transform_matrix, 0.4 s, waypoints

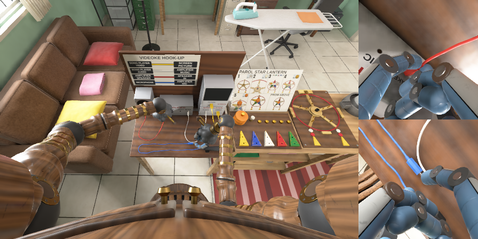R 481 -115 57, 0 45 -89, 0 -89 -45, 0, tips 0 23 145, 20 0 179, 0 -25 102, -20 0 179. L 676 107 68, 36 0 -93, -93 0 -36, 0, tips 0 -22 146, 9 3 178, 0 24 102, -13 4 179. Base. Head 0 60. Camera 100 1 1009, 50 0 -87, 0 -100 0
right matrix: 1.000 -0.003 -0.001 0.481 -0.002 -0.894 0.447 -0.115 -0.002 -0.447 -0.894 0.057; gripper: 0.000; thumb: 0.000 0.023 0.145; index: 0.020 0.000 0.179; middle: 0.000 -0.025 0.102; ring: -0.020 0.000 0.179
left matrix: -0.005 -0.931 0.364 0.676 -1.000 0.004 -0.004 0.107 0.002 -0.364 -0.931 0.068; gripper: 0.000; thumb: 0.000 -0.022 0.146; index: 0.009 0.003 0.178; middle: 0.000 0.024 0.102; ring: -0.013 0.004 0.179
base: 0.000 0.000 0.000
head: 0.000 1.051

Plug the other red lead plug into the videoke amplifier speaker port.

right matrix: 1.000 0.000 -0.001 0.481 0.001 -0.895 0.445 -0.114 -0.001 -0.445 -0.895 0.057; thumb: 0.000 0.028 0.139; index: 0.021 0.000 0.178; middle: 0.000 -0.025 0.111; ring: -0.021 0.000 0.178
left matrix: 0.000 -0.928 0.372 0.674 -1.000 0.000 0.000 0.110 0.000 -0.372 -0.928 0.068; thumb: 0.000 -0.028 0.136; index: 0.003 -0.008 0.174; middle: 0.000 0.026 0.111; ring: 0.000 -0.010 0.174
head: 0.003 1.050
